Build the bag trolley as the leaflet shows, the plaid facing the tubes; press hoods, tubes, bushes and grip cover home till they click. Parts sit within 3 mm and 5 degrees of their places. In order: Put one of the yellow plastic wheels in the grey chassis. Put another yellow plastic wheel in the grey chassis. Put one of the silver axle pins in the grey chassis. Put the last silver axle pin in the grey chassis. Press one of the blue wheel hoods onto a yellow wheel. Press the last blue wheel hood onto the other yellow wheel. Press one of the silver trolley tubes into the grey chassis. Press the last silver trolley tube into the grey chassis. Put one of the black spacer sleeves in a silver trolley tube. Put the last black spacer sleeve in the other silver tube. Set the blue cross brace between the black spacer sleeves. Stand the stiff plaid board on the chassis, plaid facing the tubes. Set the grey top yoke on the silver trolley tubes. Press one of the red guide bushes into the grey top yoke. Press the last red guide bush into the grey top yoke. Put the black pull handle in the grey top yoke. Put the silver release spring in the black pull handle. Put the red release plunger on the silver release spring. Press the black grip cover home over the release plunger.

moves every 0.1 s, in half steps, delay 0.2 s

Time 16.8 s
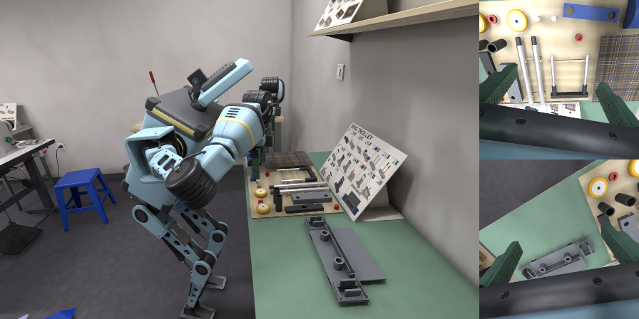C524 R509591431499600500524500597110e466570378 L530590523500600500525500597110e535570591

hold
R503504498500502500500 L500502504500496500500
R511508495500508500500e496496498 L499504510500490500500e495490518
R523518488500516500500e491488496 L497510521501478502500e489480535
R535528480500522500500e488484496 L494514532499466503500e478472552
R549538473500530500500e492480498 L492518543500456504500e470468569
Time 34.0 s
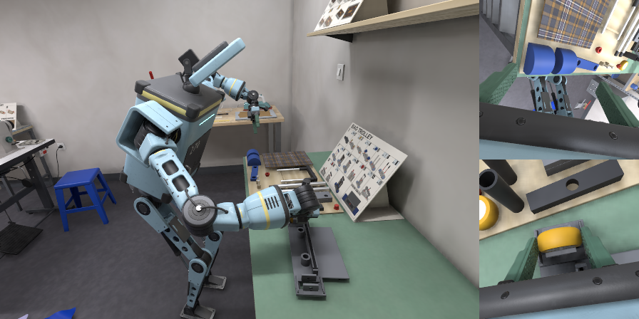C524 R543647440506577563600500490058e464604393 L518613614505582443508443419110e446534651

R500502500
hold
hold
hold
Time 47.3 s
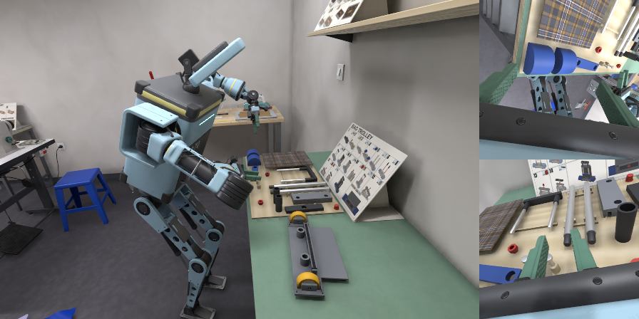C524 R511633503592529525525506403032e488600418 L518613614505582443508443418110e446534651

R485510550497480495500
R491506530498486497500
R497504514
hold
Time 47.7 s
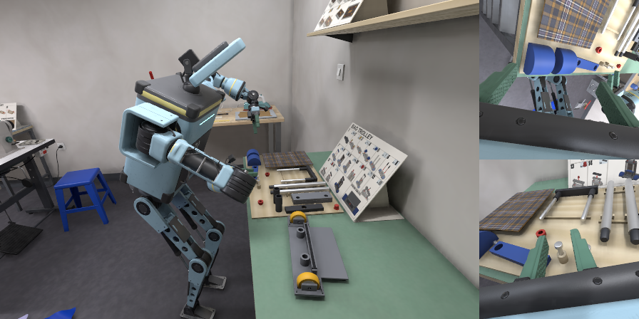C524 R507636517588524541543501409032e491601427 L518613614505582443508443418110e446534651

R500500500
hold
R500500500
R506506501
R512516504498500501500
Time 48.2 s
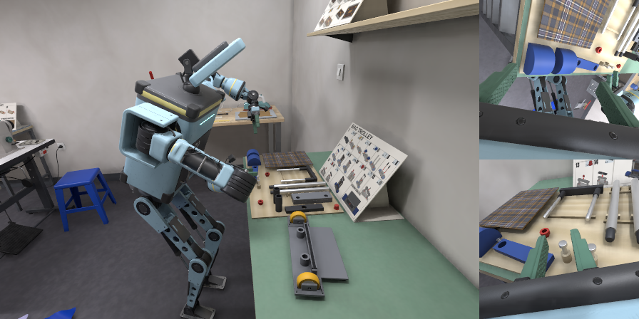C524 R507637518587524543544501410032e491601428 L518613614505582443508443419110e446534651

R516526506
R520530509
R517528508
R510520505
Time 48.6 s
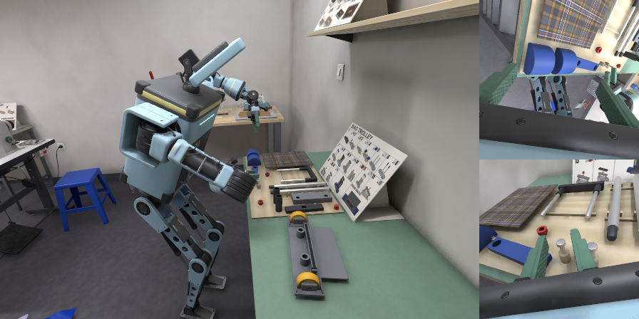C524 R510641519587525543544500410032e491601428 L518613614505582443508443418110e446534651

R506510501
hold
R500500500
R500500500500500500468
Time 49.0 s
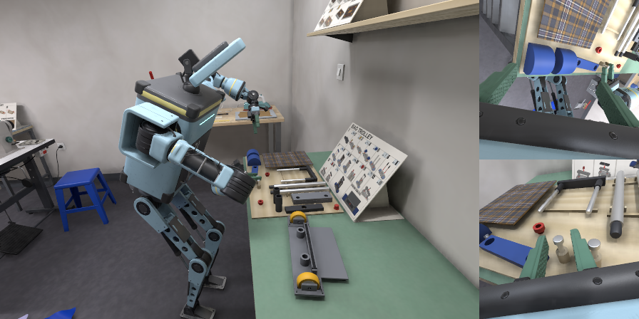C524 R512644520587525543544500410032e491603429 L518613614505582443508443418110e446534651

hold
hold
hold
hold
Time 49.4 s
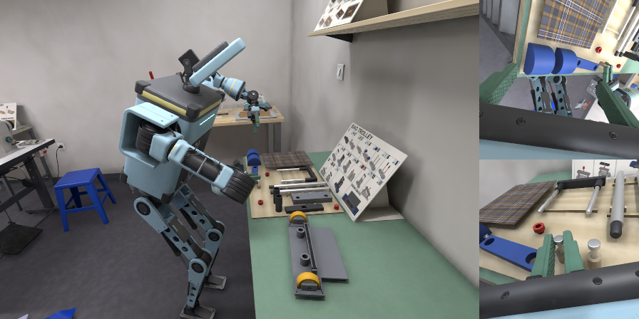C524 R512644520587525543544500410012e491603429 L518613614505582443508443419110e446534651

hold
R500486500e507488503
R500472500
R501458497
R504450491501502502500
R512452471504508507500
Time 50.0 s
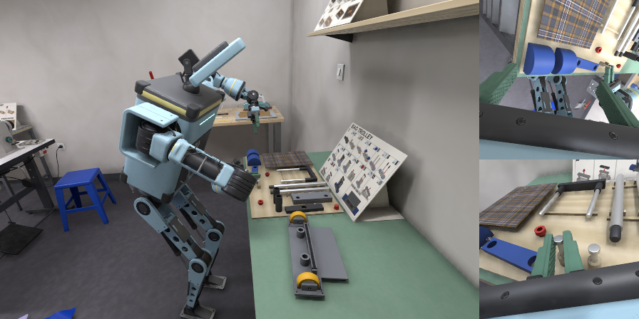C524 R512641520587525543544500410012e492601429 L518613614505582443508443419110e446534651

R521456451509512511500
R531450433514516515500e491458434
R537444420518520517500e487450423
R538446411519522519500
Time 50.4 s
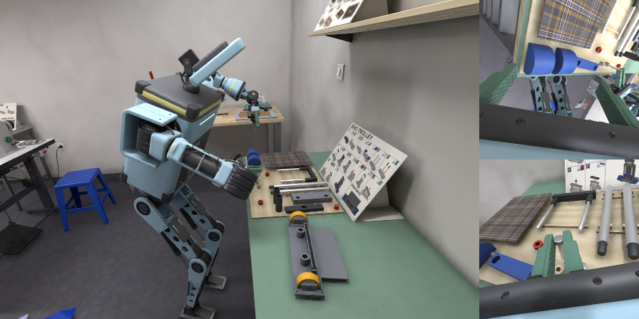C524 R515631514588528539539505408012e492595422 L518613614505582443508443419110e446534651

R536450408517522520500
R535452406518522521500
R534458405518524521500
R533462403520524520500e444446424
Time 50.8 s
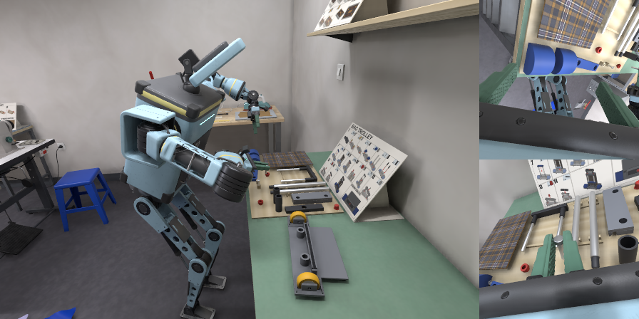C524 R523619495589536530523522405012e487584404 L518613614505582443508442419110e446534651

R531466400520524520500
R528472399519524523500
R525478398519524523500
R523482398519526523500
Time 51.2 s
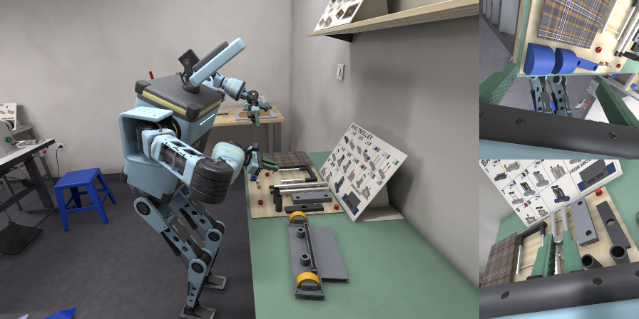C524 R530611473587546520501539408012e474573387 L518613614505582443508442419110e446534651

R520486394519526523500
R519494396521524522500e426470462
R518498394522526524500
R513502394521526525500
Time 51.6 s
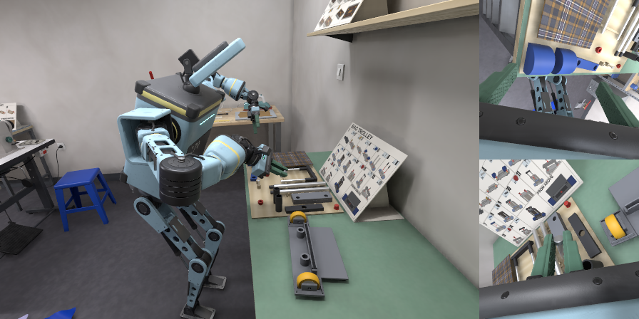C524 R534607451580558512476550417012e458566376 L518613614505582443508442419110e446534651

R510506396519526523500
R507512396519526523500
R507518396519526523500
R504522398521524522500
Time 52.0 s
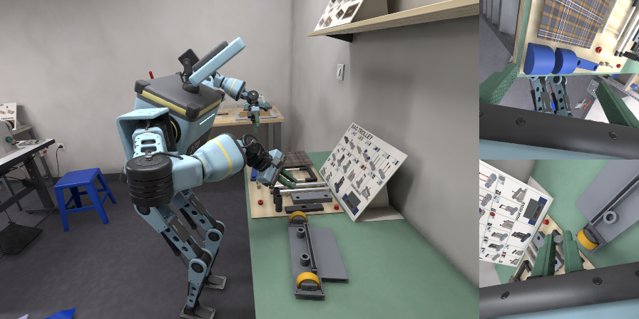C524 R537607428571570507452556433012e444562370 L518613614505582443508443419110e446534651

R502526399521524522500
R499532398521526525500e486498497
R498538400521526525500e494498499
R497540402519524523500e500504500
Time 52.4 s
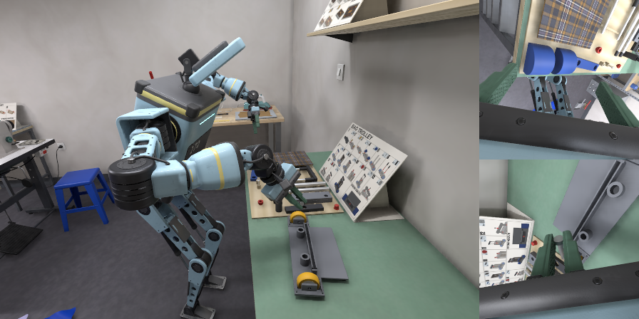C524 R538612405559580507431555453012e437562368 L518613614505582443508443419110e446534651

R496546405518524521500e506508501
R497550409520524520500
R495556411519524523500
R495560413518524521500
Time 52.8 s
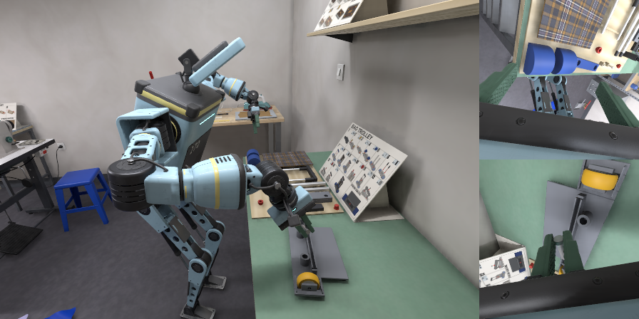C524 R537621383546588510415547476012e437562369 L518613614505582443508443418110e446534651

R495564418517524520500
R495558429515520516500
R496548441511516514500
R496534460506510510500
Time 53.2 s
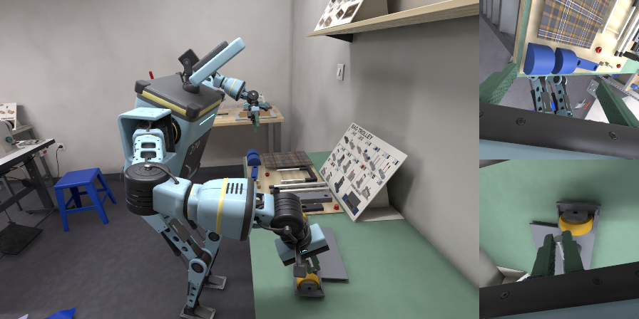C524 R536634364534593517406534498012e444567370 L518613614505582443508443418110e446534651

R498522475504506507500
R500510488502504503500
hold
hold
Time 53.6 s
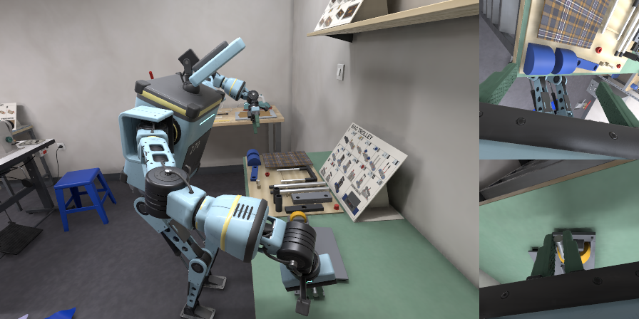C524 R535642355527594521404526508012e452572374 L518613614505582443508443418110e446534651

hold
R496514498e500498500
R492530498500502500500
R489536498
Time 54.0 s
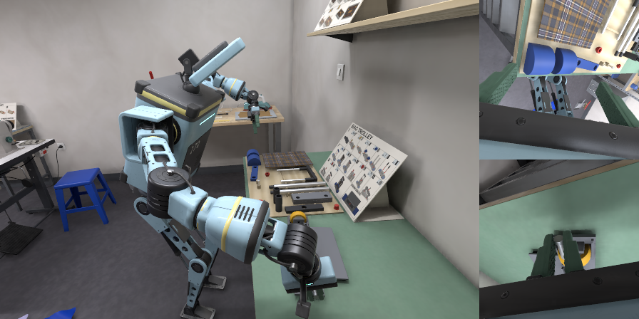C524 R535643354527594521404526509012e453572374 L518613614505582443508443419110e446534651

R490534499500502500500
R494520506
R499508513
R501500516
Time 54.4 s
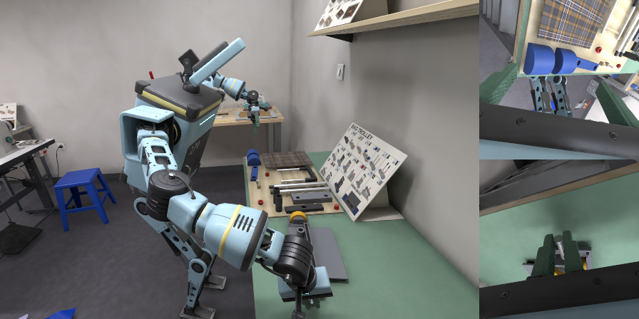C524 R533650354527594521404526511012e452574374 L518613614505582443508443419110e446534651

R502500518
R502498515
R500500512
hold
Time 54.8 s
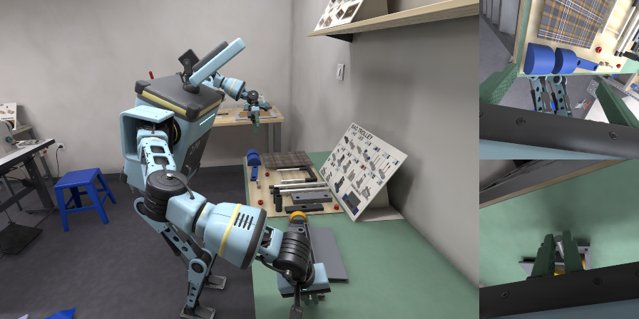C524 R533650358528594521404526511012e451574373 L518613614505582443508443419110e446534651

hold
hold
R500500500500500500514
R500500500500500500509
hold
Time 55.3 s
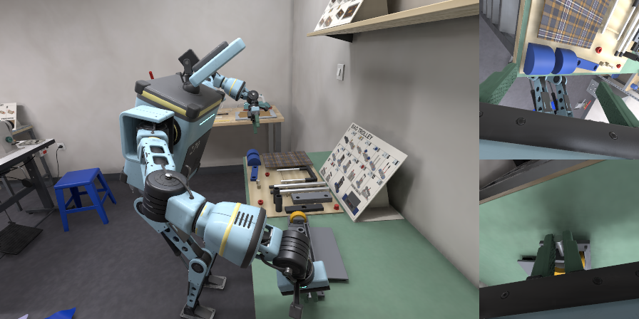C524 R533650359528594521404526511012e450574373 L518613614505582443508443419110e446534651

hold
R500500496
R499500487
R499500479
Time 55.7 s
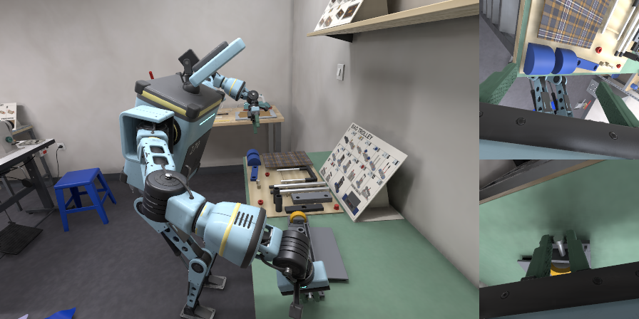C524 R533650359528594520404526511021e450574373 L518613614505582443508443419110e446534651

R498498478
R496498483
R499500491
hold
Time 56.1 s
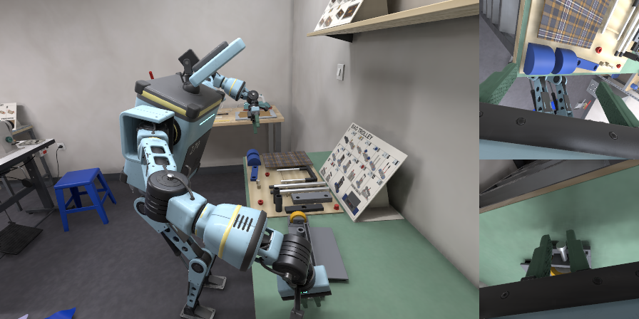C524 R533650355528594520404526511021e451574374 L518613614505582443508443419110e446534651

hold
R500500500500500500485
hold
hold
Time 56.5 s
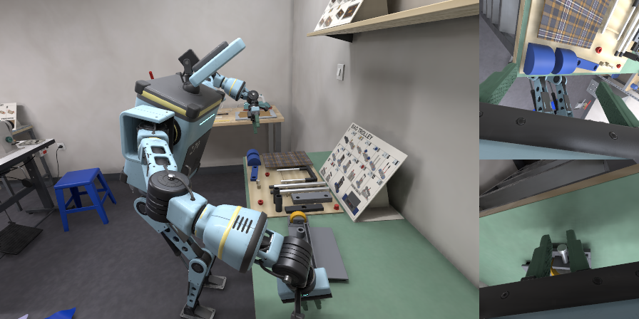C524 R533650354528594521404526511021e452575374 L518613614505582443508443419110e446534651

hold
R499500503
R500500512
R503500519
